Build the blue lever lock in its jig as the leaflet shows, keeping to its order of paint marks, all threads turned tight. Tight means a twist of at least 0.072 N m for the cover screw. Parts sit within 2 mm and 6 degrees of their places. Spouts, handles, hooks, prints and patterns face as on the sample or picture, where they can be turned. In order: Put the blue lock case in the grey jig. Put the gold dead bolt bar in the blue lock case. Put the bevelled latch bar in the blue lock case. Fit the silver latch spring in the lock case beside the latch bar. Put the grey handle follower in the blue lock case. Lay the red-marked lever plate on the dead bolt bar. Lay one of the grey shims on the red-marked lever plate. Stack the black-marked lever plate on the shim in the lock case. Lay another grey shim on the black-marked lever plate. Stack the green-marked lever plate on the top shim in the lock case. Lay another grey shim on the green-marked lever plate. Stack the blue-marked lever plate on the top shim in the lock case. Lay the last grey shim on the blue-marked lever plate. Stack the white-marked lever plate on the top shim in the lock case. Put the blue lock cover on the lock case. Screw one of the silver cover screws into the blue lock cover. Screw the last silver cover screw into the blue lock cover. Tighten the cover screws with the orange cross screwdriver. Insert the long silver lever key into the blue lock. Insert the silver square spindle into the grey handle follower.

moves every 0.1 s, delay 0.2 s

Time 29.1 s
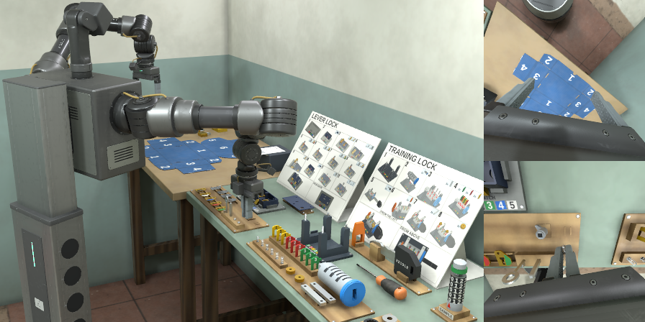C518 R505692697500600500561500421007e525599646 L405633851500600500423500564110e347553830

R522500550500507501500e504491548
R522500551500508500500
R521500550500507500500
R521500549500507500500
R520502544500506500500
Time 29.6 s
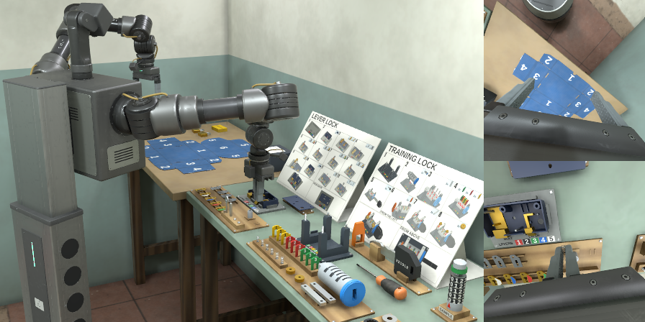C518 R515688720500600500551500414007e528593666 L405633851500600500423500564110e347554829

R516504537500505499500
R510508524501503499500
R505511511501502499500
R502508502
hold
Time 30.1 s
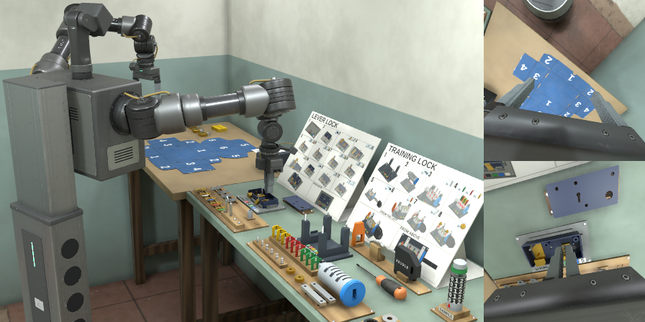C518 R524690741499600499543500410007e526595686 L405633852500600500423500564110e347553829

hold
hold
R500500500
R499502500
R499504500
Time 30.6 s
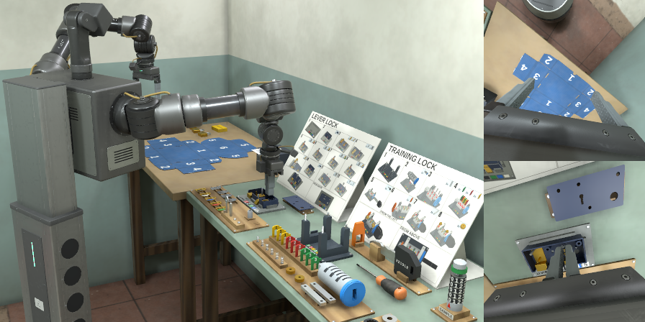C518 R524692741500600500542500409007e526596686 L405633851500600500423500564110e347553829

R499505500
R500505500
R500506500
R500506500
R500506500
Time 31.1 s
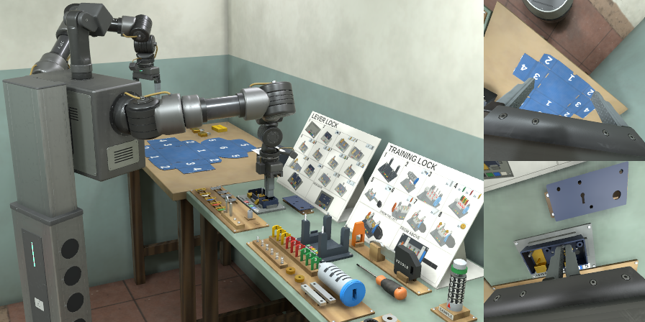C518 R524694741500600500542500409007e526597687 L405633851500600500423500564110e347554829

R500505500
hold
R500500500500500500505
hold
R500500500
